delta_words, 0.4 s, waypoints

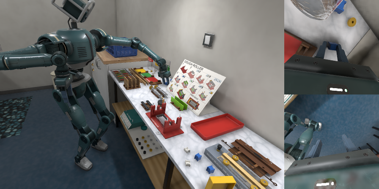R -379 418 714, 1 100 1, 12 1 -99, 66. L 254 578 1311, 32 95 5, 72 -21 -66, 33. Base. Camera 597, 2 48 88, 100 -4 0

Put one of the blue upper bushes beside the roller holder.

R right 1 away 1 tipaway 0 L right 1 up 2 tipaway 0 close 33 B500500500
